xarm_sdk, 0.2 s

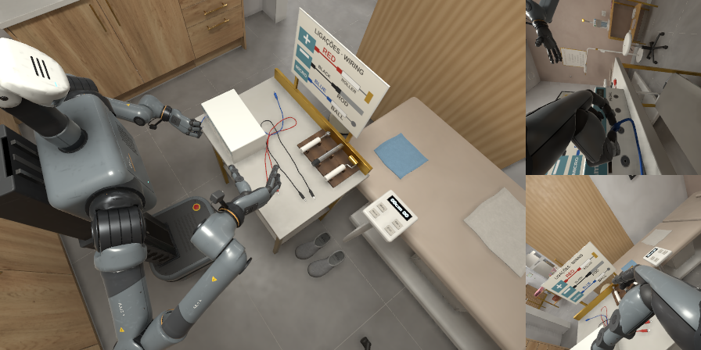R 409 -218 1185, 36 88 -33, 87 -44 -22, 96, tips 17 -13 122, 29 106 123, 6 107 125, -18 107 121. L 352 203 866, 73 -1 -68, -18 96 -21, 0, tips 15 -34 108, 25 -56 108, 6 -45 63, -14 -43 57. Base. Camera 292 -487 1827, 19 35 -92, 88 -47 0
right.set_servo_cartesian([409.1, -217.5, 1185.4, -146.3, -67.0, 31.9])
right.set_gripper_position(850)
right.move_thumb(16.8, -12.7, 121.9)
right.move_index(29.1, 106.0, 123.5)
right.move_middle(5.6, 107.0, 124.6)
right.move_ring(-18.0, 106.8, 121.1)
left.set_servo_cartesian([352.4, 202.8, 866.1, -163.2, 44.5, -157.4])
left.set_gripper_position(0)
left.move_thumb(15.2, -34.3, 107.9)
left.move_index(24.8, -55.9, 107.5)
left.move_middle(5.6, -44.8, 63.3)
left.move_ring(-13.5, -42.6, 56.6)
base.move(0.0, 0.0, 0.0)

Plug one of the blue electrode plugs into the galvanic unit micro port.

right.set_servo_cartesian([409.7, -217.5, 1185.2, -146.2, -67.0, 31.8])
left.set_servo_cartesian([358.8, 182.3, 869.1, -163.2, 44.5, -156.9])
left.move_thumb(19.7, -48.2, 100.9)
left.move_index(23.8, -43.0, 98.6)
left.move_middle(5.6, -44.8, 63.2)
left.move_ring(-13.4, -42.3, 56.9)
